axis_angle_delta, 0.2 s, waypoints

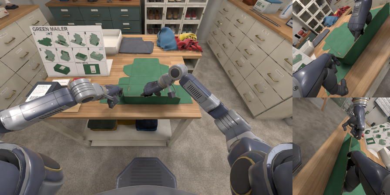R 470 -24 13, 1 0 -100, 7 100 0, 45, tips 15 6 120, 15 87 121, 6 44 74, -10 40 66, -21 39 59. L 442 160 42, 0 0 -100, -93 37 0, 29, tips 16 -16 107, 16 -76 108, 6 -44 74, -10 -40 66, -22 -39 60. Base. Head 0 54. Camera 103 1 542, 59 0 -81, 0 -100 0

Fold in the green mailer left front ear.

right position: -0.1 0.0 -1.2; rotation: 0.28 0.93 0.23 0.6; gripper: 4.3; thumb: -0.1 0.2 0.0; index: 0.1 0.0 0.1; middle: 0.0 -0.1 0.0; ring: 0.0 0.0 -0.1; little: 0.0 0.0 0.0
left position: 0.1 -3.1 -0.1; rotation: 0.80 -0.33 0.51 0.1; gripper: 3.0; thumb: 0.0 0.0 0.0; index: -0.1 -0.1 0.0; middle: 0.0 0.0 0.0; ring: 0.0 -0.1 0.0; little: 0.0 0.0 0.0
base: 0.0 0.0 0.0
head: -0.1 -0.1
